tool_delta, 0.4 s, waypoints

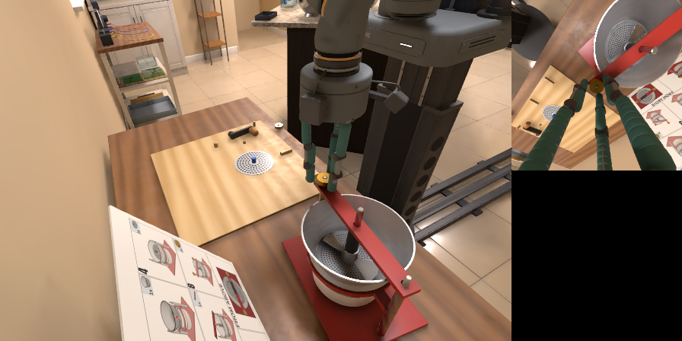R 104 345 395, 0 100 -1, 36 -1 -93, 36. Camera 533, -5 63 77, 100 7 0

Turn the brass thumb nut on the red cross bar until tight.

R500500500500501403500
